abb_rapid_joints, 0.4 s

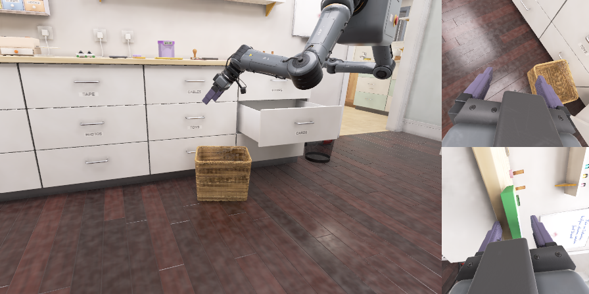R joints -21 37 15 112 22 -23 -56, 513 -589 831, 87 -49 0, 0 0 100, 64. L joints -3 41 -1 111 -42 -61 80, 513 405 656, 60 20 -77, 31 -95 0, 94. Torso joints 218. Base. Camera -299 1351 836, 59 -75 -31, -78 -62 2
T_ROB_R: MoveAbsJ [-20.6,37.2,15.2,111.9,21.6,-23.5,-56.3], vmax, fine, tool0;
T_ROB_R: g_MoveTo 64.0;
T_ROB_L: MoveAbsJ [-3.2,41.0,-1.0,111.0,-41.8,-60.9,80.4], vmax, fine, tool0;
T_ROB_L: g_MoveTo 94.0;
Set_torso [217.8];
Set_base [0.0,0.0,0.0];

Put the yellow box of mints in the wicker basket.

T_ROB_R: MoveAbsJ [-20.5,37.3,15.1,111.8,21.6,-23.5,-56.4], vmax, fine, tool0;
T_ROB_R: g_MoveTo 24.0;
T_ROB_L: MoveAbsJ [-3.2,41.0,-0.9,111.0,-42.0,-60.9,80.5], vmax, fine, tool0;
Set_base [0.1,0.1,0.0];
